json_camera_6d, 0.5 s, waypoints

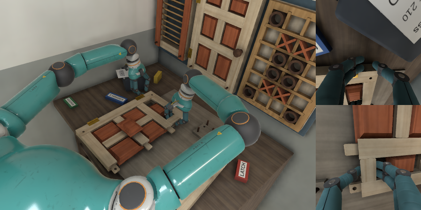R 68 62 1030, -26 67 69, -68 -64 36, 26, tips 0 -22 144, 12 21 146, -12 21 146. L -71 -71 1163, 23 75 62, 68 -58 44, 18, tips 0 18 146, 12 -17 147, -12 -17 147. Base. Camera 742, 6 -76 -65
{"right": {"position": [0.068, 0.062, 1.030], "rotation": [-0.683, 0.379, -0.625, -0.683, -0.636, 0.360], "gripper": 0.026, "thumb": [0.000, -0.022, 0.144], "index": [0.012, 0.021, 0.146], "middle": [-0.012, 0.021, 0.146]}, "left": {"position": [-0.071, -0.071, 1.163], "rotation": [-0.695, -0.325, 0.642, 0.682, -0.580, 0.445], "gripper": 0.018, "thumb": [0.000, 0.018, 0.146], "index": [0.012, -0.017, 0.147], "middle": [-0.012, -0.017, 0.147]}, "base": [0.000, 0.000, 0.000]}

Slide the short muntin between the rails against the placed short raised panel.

{"right": {"position": [0.037, 0.040, 1.053], "rotation": [-0.682, 0.379, -0.625, -0.682, -0.638, 0.357], "gripper": 0.011, "thumb": [0.000, 0.001, 0.134], "index": [0.012, 0.003, 0.140], "middle": [-0.012, 0.001, 0.139]}, "left": {"position": [-0.071, -0.071, 1.164], "rotation": [-0.695, -0.324, 0.642, 0.682, -0.580, 0.446], "gripper": 0.018, "thumb": [0.000, 0.018, 0.145], "index": [0.012, -0.018, 0.147], "middle": [-0.012, -0.017, 0.147]}, "base": [0.000, 0.000, 0.000]}
